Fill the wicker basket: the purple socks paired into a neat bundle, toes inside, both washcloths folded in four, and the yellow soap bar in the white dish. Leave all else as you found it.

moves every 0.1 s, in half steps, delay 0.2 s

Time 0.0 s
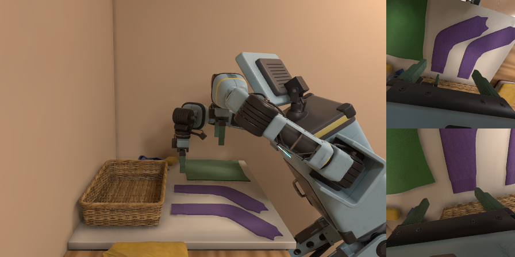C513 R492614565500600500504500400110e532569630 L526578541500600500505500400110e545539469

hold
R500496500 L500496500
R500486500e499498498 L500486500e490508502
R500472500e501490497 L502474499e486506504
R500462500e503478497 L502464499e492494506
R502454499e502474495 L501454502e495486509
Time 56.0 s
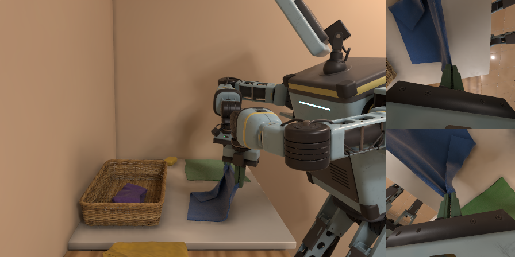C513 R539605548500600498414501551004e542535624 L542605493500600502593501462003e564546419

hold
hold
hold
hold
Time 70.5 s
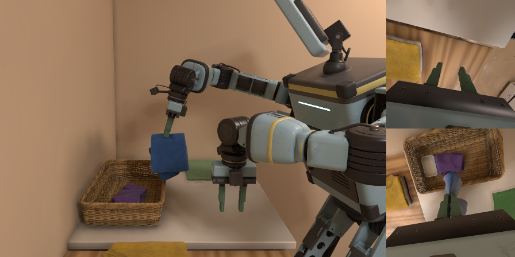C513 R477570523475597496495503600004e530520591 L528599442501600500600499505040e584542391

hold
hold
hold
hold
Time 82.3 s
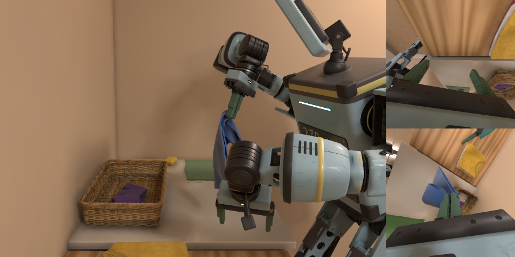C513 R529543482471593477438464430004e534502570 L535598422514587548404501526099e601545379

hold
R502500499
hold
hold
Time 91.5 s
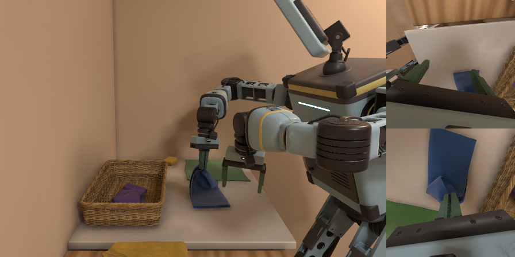C513 R513611554495598482420486442004e547536631 L540599477500599517403496525099e575540400

R498548531507466506500
R496558532505474502500
R496548526505482502500e499508498
R497522514
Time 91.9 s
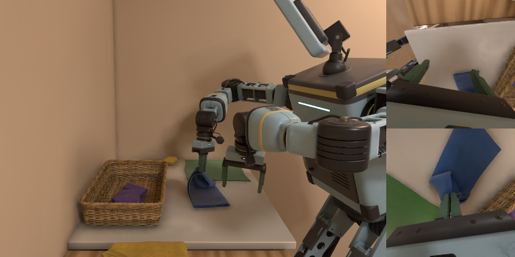C513 R512618560496599485449485415004e549539632 L540599477500599517403495525099e575540400

R499502503
hold
hold
hold
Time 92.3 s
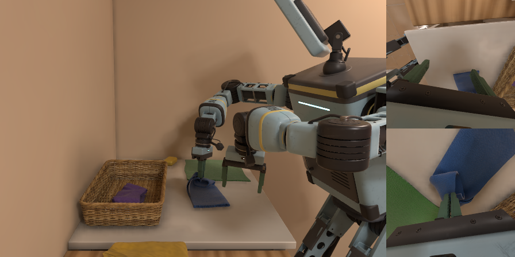C513 R512624563496599487456487411004e549540632 L540599477500599517403495525099e575540400

R500500500500500500540
R499500503500500500540
R499498503500500500537
R501490502 L498500494
R500468500 L489500459504500500500
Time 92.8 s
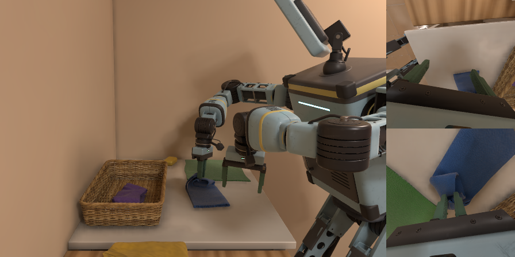C513 R512624564496599487456487411024e549540632 L540599477500599517403495525099e575540400

R500450500 L479500422509500501500
R503448492500496500500 L478500407511500500500
R504456483503492501500 L480498413509500501500
R505472465504484505500 L483500425507500501500
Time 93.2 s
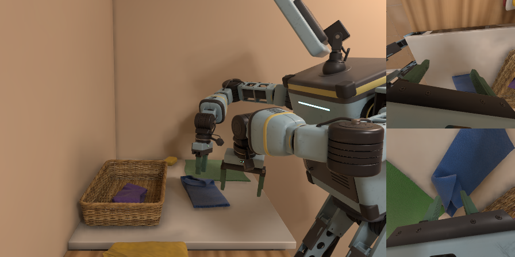C513 R512618564496599487455487412046e550538634 L538599469500598520403495525099e580541394

R508488447505476507500 L486500436507500501500
R509500435508470508500 L490500441504500500500
R509504431508468509500e454490439 L493500444504500500500
R511504430508466509500 L494500446504500500500
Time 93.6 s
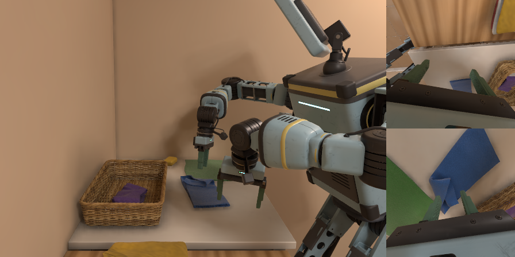C513 R513611557494599489467488407046e547535630 L534599452499597526403492525099e591542385

R510502428508466509500 L492498447504500500500e527494482
R511504430508468509500 L493498449504500500500
R511504430508468509500 L492500447506500499500
R510504428508468508500 L494500446506500499500
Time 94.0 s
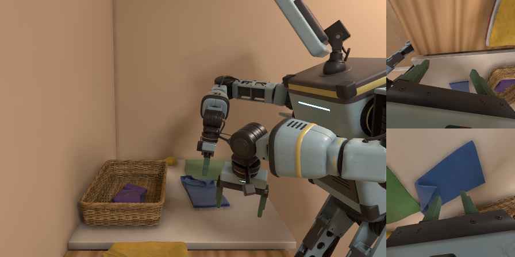C513 R515612541490599494492493401046e537534616 L533599440499596530403491525099e597542381

R510504433508470508500e475494426 L494500450504498500500
R507502460505482507500 L496500469
R502500488
L501500502
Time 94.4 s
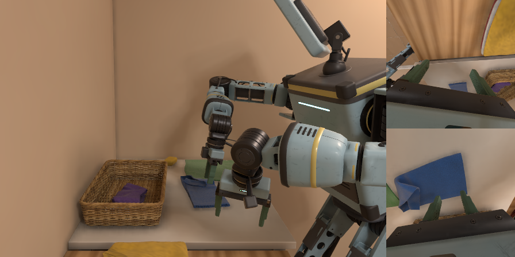C513 R517613526484599497516500401046e530534600 L532599428499594534403491524099e602543379

hold
R499506498
R501534497
R501566497
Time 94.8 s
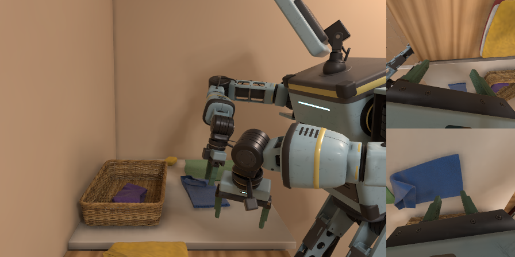C513 R518613524483598497519500402046e530533598 L532598427499594534403490524099e602542378

R501576497500502500500
R501572497
R501560497
R499546498
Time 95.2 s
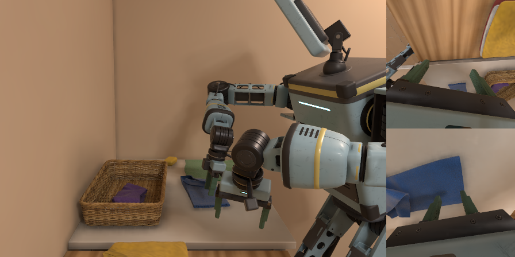C513 R518625524483599498518501402046e529540595 L532598427499594534403491523099e602542378

R498530501
R501524502499500498490
R502518504499500498490
R504516505502502499490
